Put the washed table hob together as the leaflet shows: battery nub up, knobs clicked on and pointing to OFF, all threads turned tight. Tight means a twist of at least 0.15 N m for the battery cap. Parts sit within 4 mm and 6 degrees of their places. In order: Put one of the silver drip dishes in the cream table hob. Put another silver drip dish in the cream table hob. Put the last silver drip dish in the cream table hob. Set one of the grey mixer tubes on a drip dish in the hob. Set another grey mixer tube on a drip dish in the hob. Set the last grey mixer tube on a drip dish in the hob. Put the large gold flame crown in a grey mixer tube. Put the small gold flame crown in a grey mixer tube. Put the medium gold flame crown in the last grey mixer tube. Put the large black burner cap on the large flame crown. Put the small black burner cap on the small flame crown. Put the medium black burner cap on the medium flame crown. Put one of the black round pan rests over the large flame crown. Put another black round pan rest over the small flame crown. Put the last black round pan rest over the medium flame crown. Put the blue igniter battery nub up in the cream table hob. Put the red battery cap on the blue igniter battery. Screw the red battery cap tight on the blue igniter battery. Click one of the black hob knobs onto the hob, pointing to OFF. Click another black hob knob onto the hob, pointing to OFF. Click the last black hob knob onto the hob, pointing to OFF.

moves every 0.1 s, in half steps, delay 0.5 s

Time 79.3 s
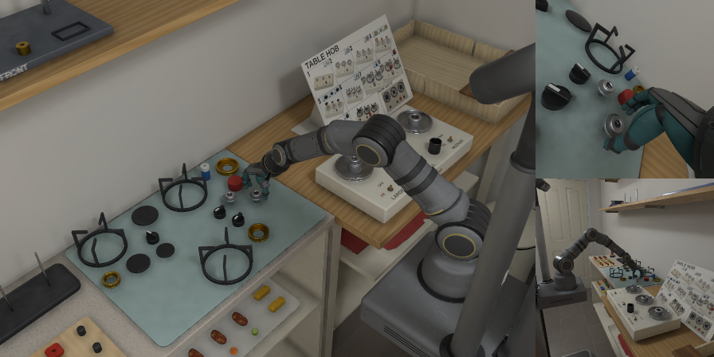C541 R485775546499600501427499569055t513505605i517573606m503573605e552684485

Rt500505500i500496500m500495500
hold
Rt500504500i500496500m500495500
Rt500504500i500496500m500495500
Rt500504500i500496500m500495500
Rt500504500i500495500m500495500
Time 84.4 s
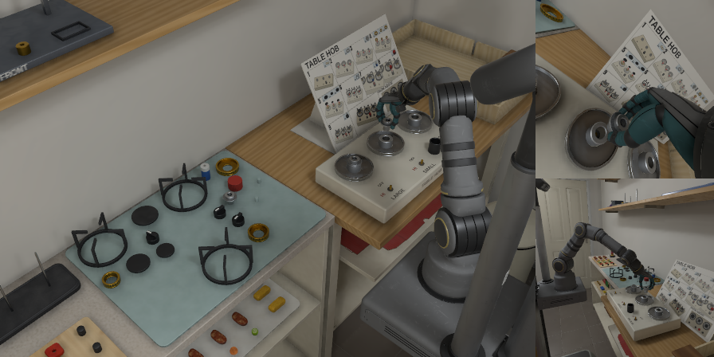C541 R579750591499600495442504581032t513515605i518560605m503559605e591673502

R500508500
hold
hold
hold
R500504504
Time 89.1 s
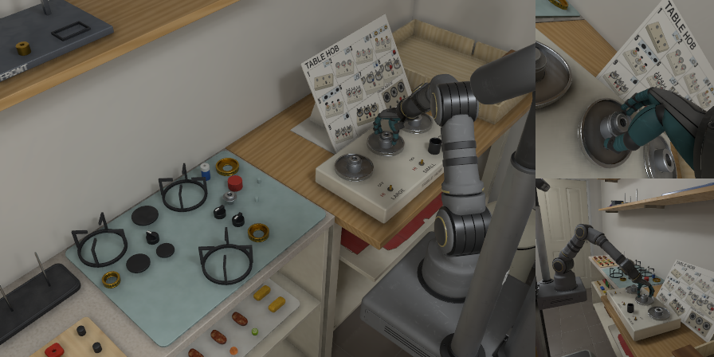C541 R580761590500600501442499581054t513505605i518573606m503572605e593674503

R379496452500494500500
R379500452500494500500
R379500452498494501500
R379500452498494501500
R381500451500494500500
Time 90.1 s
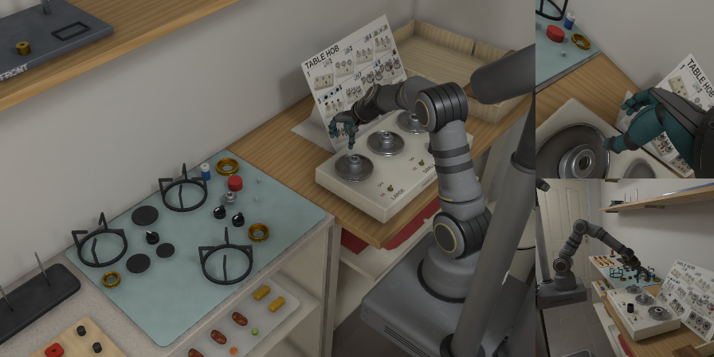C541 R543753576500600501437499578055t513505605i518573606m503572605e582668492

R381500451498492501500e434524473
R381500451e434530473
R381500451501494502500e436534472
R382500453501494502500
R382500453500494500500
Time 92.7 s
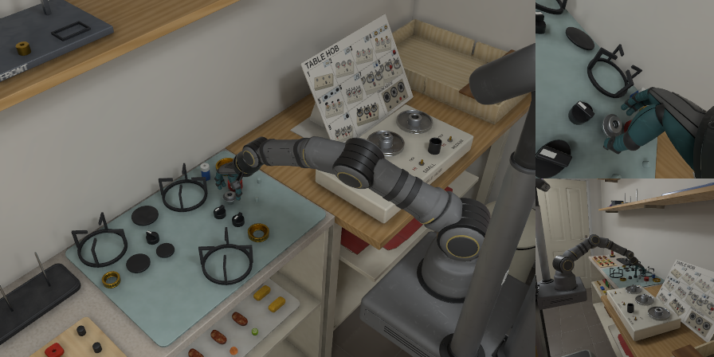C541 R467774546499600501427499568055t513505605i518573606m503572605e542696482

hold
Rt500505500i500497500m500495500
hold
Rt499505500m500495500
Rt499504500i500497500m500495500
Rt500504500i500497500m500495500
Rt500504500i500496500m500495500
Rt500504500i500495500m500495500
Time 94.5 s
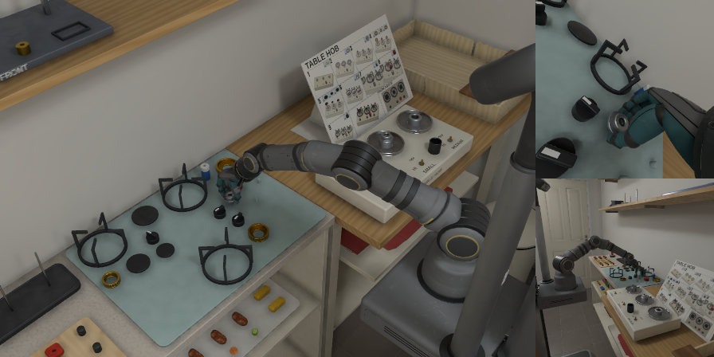C541 R467776546499600501427498568034t513514605i518561606m504560605e542697482

R501442502
R504420503
R508398503
R527394513
R557408527
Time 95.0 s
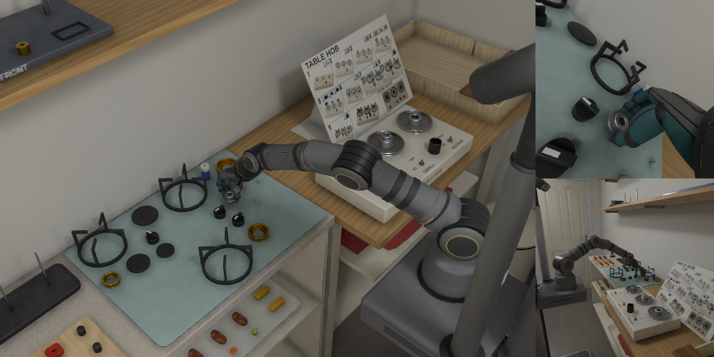C541 R467774545499600501427498568032t513516605i518561606m503559605e542696482

R584438542500502500500
R604468550e553446511
R613488555t500513497i499491498m500495499
R616496555499502498500
R617498557t500512498i499492498m500496499
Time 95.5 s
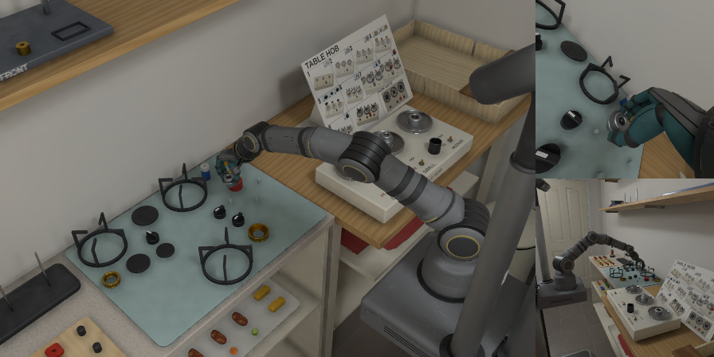C541 R468757546499600501427498568032t513516605i518561606m503559605e546688480

R616498555
R616500555500502500500
R614498556
R614500556500502500500
R610498554
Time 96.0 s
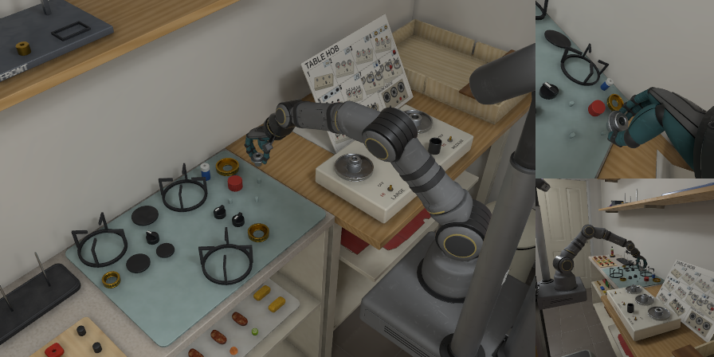C541 R490750557498600501428498569031t513516604i518561606m503559605e558676483

R599500548499502498500
R581498540
R557500527
hold
hold
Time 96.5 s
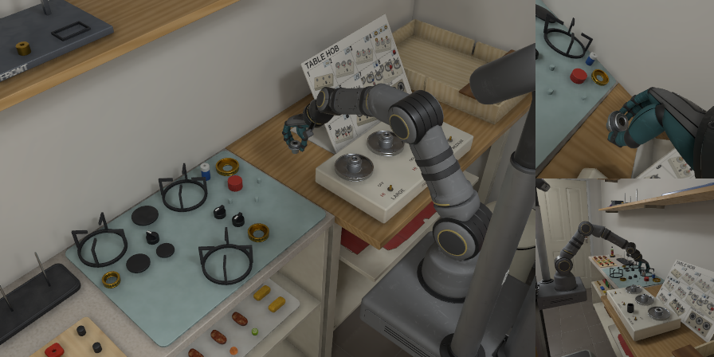C541 R518750570499600501428498570031t513515604i517561605m503559605e573671491

hold
hold
B498495500
B495485500
B492474500
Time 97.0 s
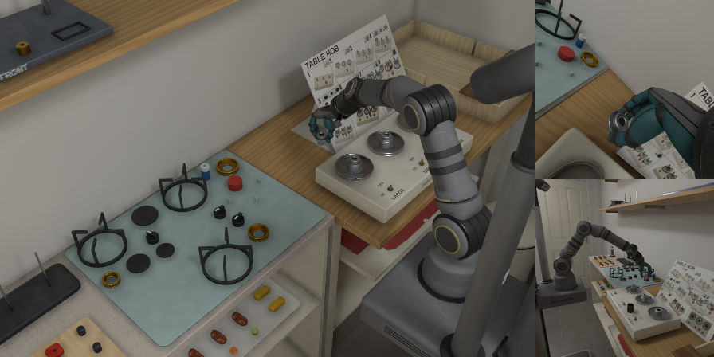C541 R532749577499600501429499570031t513515604i517561605m503559605e578670493

B489464500
B487456501
B484448501
B482442500
B481438500
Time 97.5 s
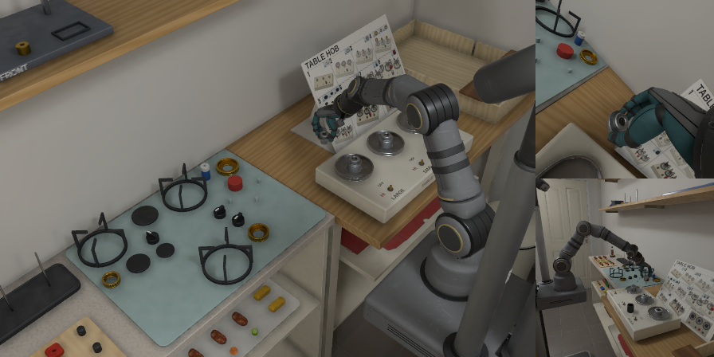C541 R535749578500600501429499570031t513515604i517561605m503559605e580670495

B480436501
R501500502 B480435501
B480436501
B482440500
B483445500
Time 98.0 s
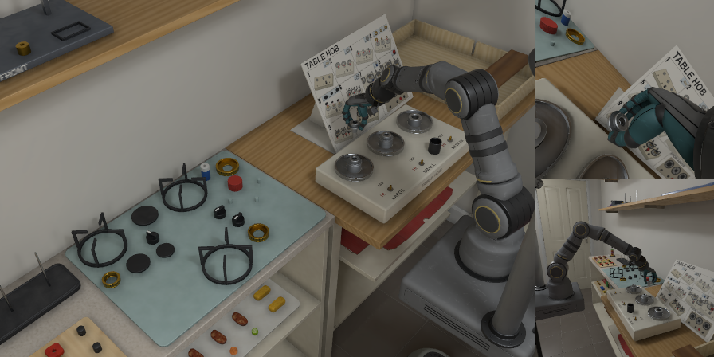C541 R559749592499600501429499570031t513515604i517561605m503559605e602670507

B485452500
B487460501
B491469501
B494479500
B497490500
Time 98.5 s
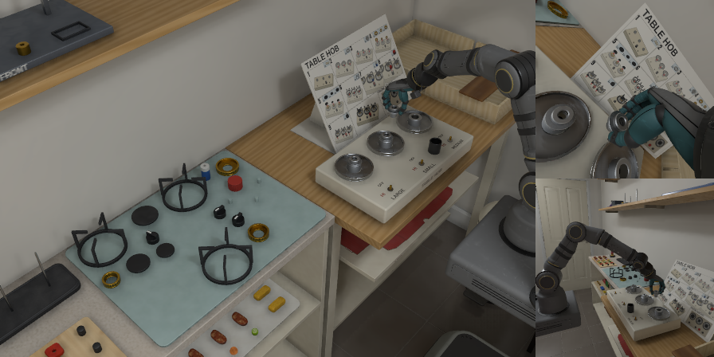C541 R592750611499600501429499570031t513515604i517561605m503559605e638670528

hold
hold
hold
hold
hold
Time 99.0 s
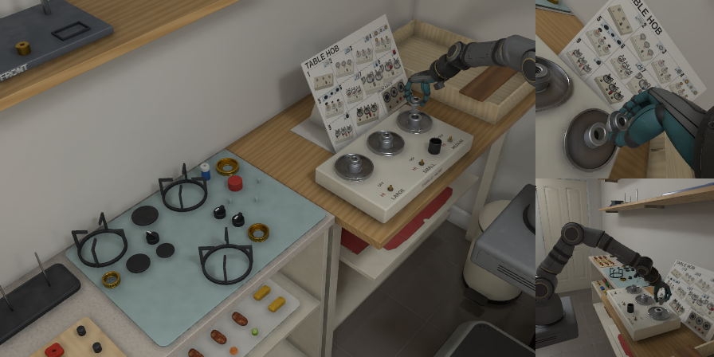C541 R606750618499600501429499570031t513515604i517561605m503559605e651670535

hold
R502504499486500498500
R504510498473500496500
R504516500462500492500
R507518501462500492500
R505522502470502493500
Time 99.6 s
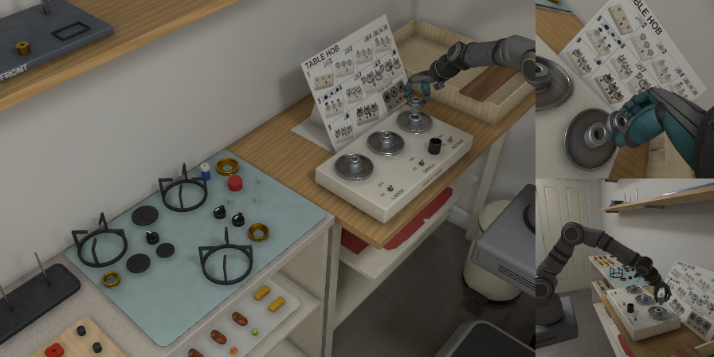C541 R605750618499600501429499570031t513515604i517561605m503559605e651670535

R505522504480502497500
R502518504
R501508502
hold
hold
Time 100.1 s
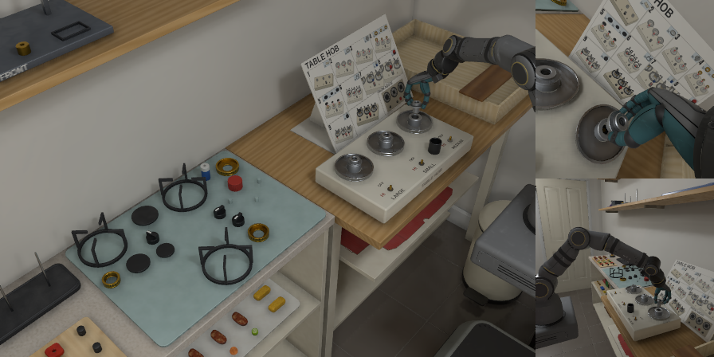C541 R606752617503598480429517568031t513515604i517561605m503559605e648675540

hold
R499502503
R498506505
R499508507
R499508507
R500508504
R501508502
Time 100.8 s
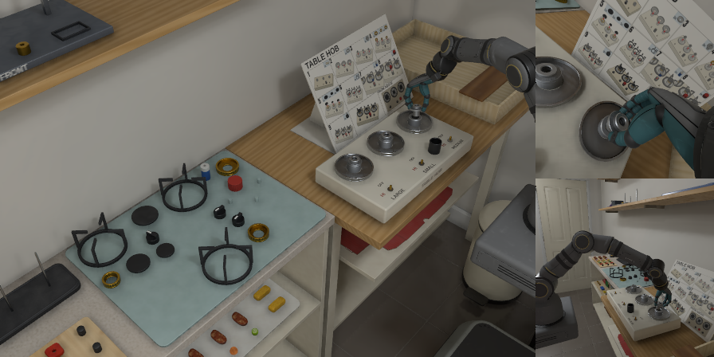C541 R606755617504596474430522568031t513515604i517561605m503559605e647679544

R501504502
Rt499512498i501493499
hold
hold
R500502500
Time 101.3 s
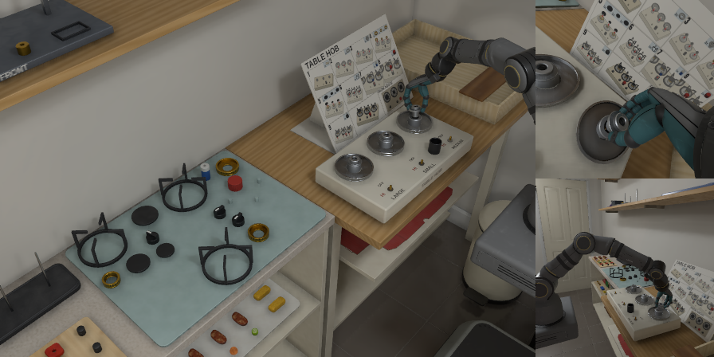C541 R606757619504596474430522568031t513515604i517561605m503559605e647680545

R499504498505500502500
R500504496518500504500
R502504490530500507500t501512498
R503506487538500508500
R503508487539500507500
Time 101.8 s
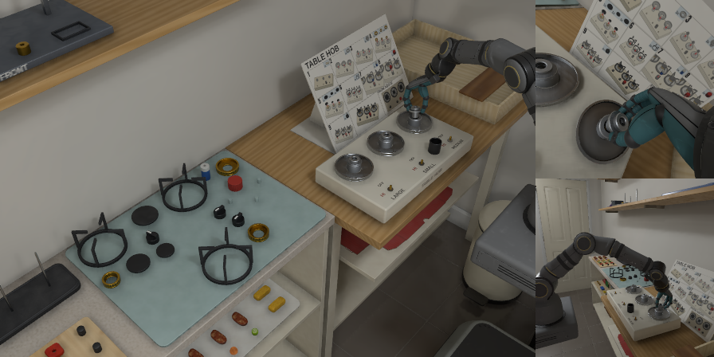C541 R606757619504596474430522568031t512516604i519561606m503559605e647680545

R502512490527500504500
R502514495t502512498m500497499
R502514499
R500512500
hold
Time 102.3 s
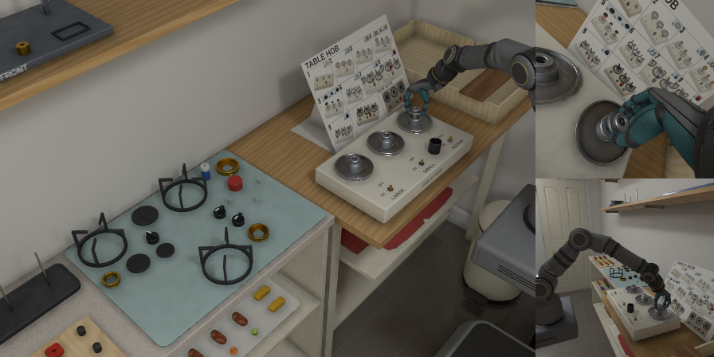C541 R606759617500600492429506570031t511516604i519560606m503559605e651673539

R500504500
Rt503513497i499492498
Rt503514497m500496499
Rt503516497i498490498
Rt502512498i499492498
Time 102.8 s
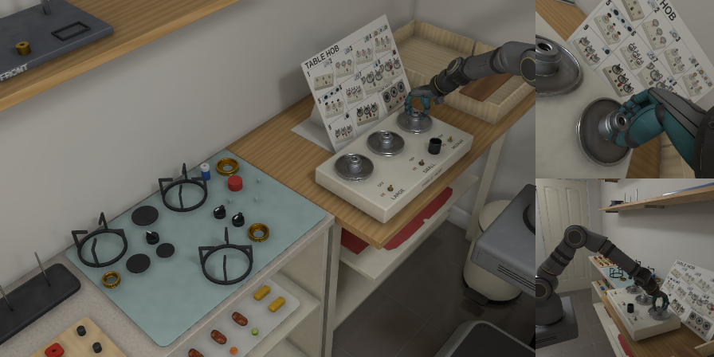C541 R606761617499600500429499570031t512516604i519561606m503559605e652673539

Rt500504500i500497500m500499500
R500500500t500499500i501500500m500501500
Rt500499500i501501500m500502500
Rt500498500i500502500m500502500
Rt500498500i500503500m500503500
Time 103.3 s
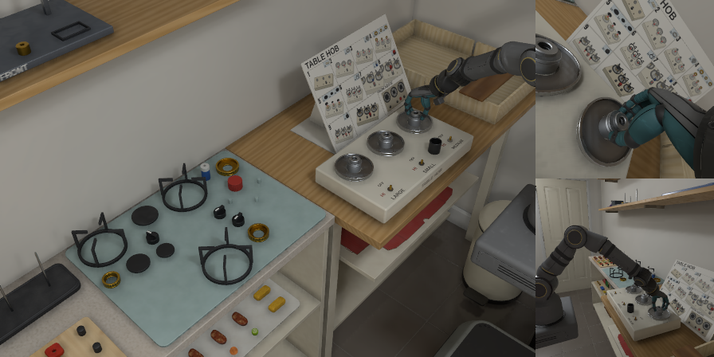C541 R607761617499600501429499570031t513516604i518561605m503558605e652673539

Rt500495500i500506500m500507500
Rt500490500i499511500m501512500
Rt500486500i499514500m501516500
Rt501485500i499516500m501518500
Rt501486499i499513499m500516500
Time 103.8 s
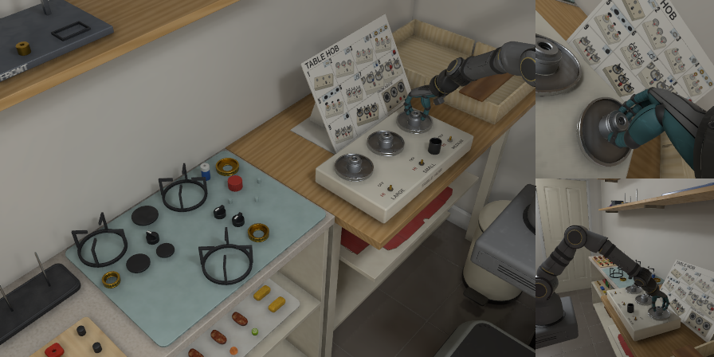C541 R607761617499600500429499570035t512514604i519563606m502561605e652673539

Ri500508499
Rt500496499i500503499
hold
hold
hold
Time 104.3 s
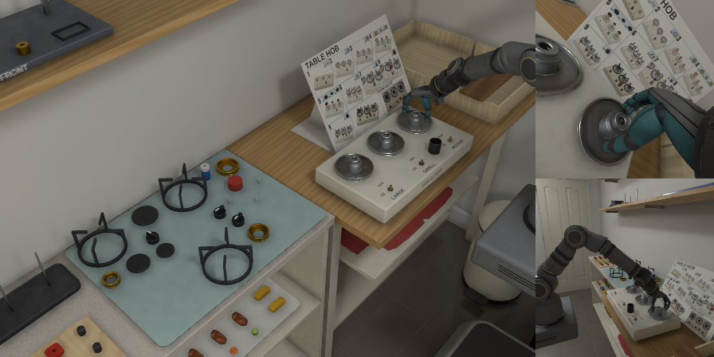C541 R607761617499600500429499570067t512499605i518580606m503578605e652673539

R500496500
R500482500
R500468500
R500458500
R500458500
R500472500
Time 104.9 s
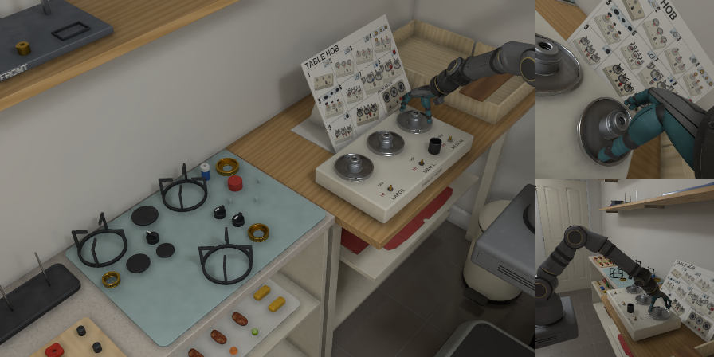C541 R607761617499600500429499570080t513491604i518588605m503588605e652673539

R501486502
hold
hold
hold
B501501500
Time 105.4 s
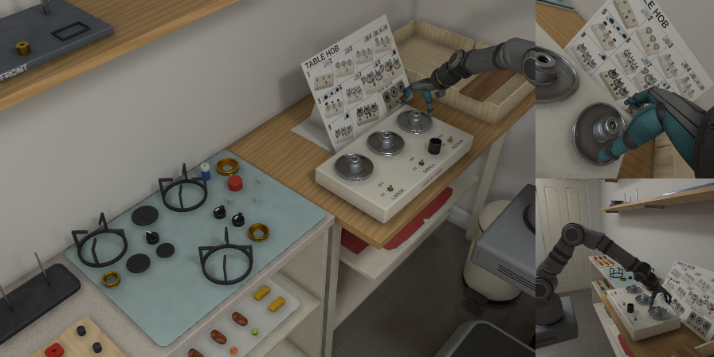C541 R607754617499600500429499570080t513491604i518588605m503588605e652670536

B503506500
B507514500
B511521500
B515528500
B519534499
B522540499
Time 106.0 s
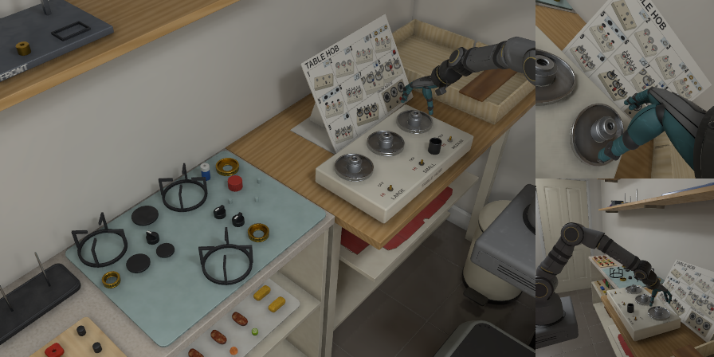C541 R606753617499600500429499570080t513491604i518588605m503588605e651670535

B525546500
B527551500
B530555499
B532558499
B533561499
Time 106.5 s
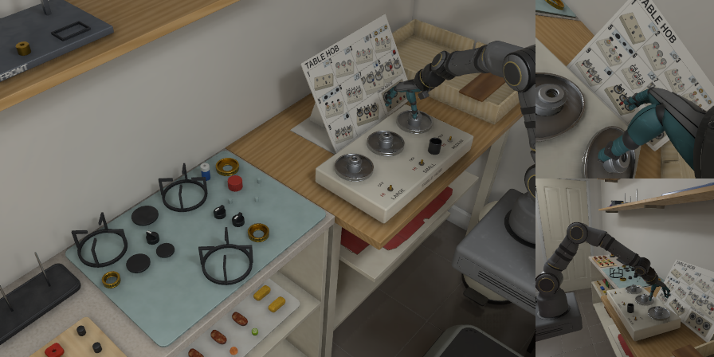C541 R592753612499600500429499571080t513491604i518588605m503588605e639670531

B534563499
B534564500
B534564500
B534563499
B534562499
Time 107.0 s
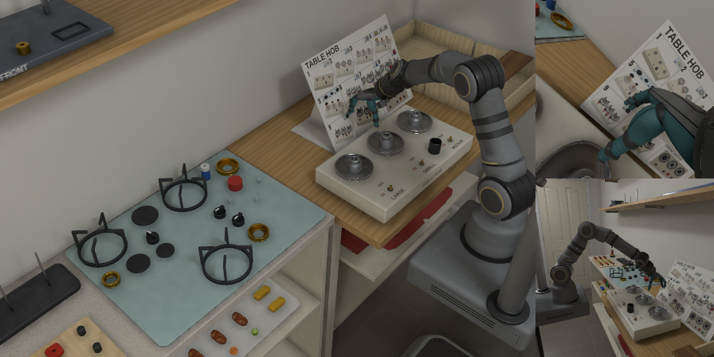C541 R557754601499600500429499571080t513491604i518588605m503588605e603670519

B532560499
B530556499
B528552500
B526547500
B523542500
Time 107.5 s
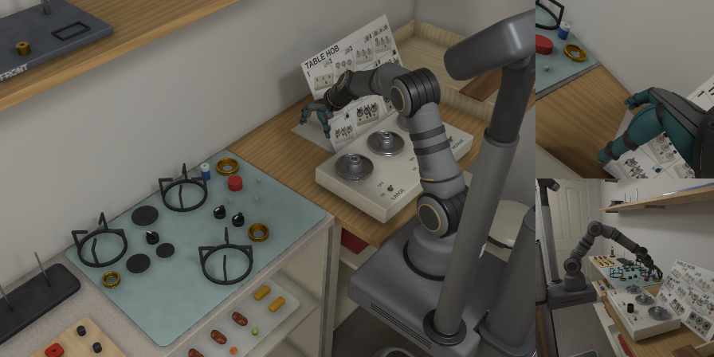C541 R521753589499600500429499571080t513491604i518588605m503588605e566670507

B519536499
B516530499
R503498501 B513523500
B509515500
B504508500
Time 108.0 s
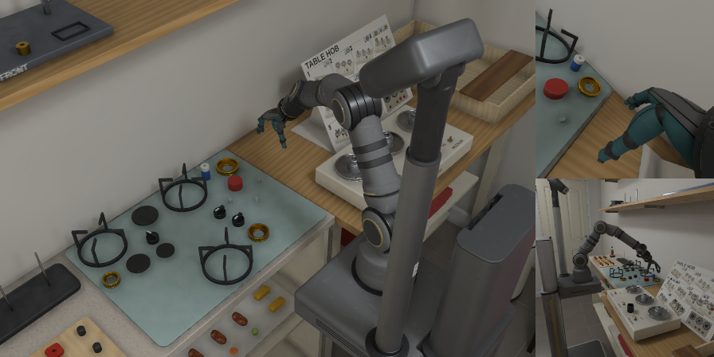C541 R494753580499600500430499571080t513491604i518588605m503588605e542670500

hold
hold
hold
hold
hold
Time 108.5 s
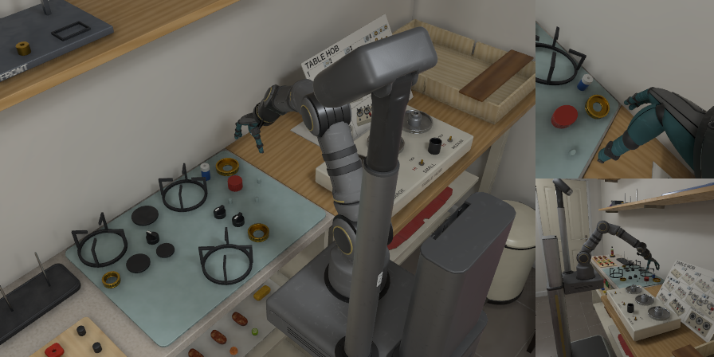C541 R480753576499600500430499571080t513491604i518588605m503588605e525670494

R477500507
R454500515500498500500
R430500522499496498500
R422500524
R428500521499496498500
R441500517
